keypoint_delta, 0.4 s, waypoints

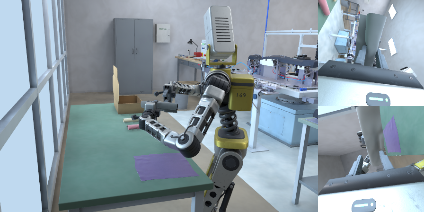R 38 354 1534, -22 17 -96, 3 98 17, 48. L -12 367 1472, 23 -18 96, -4 -98 -17, 28. Base. Camera 580, 0 25 97, 100 -2 0

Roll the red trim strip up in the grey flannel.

R500500496 L500499500500508502500494499 B500500500
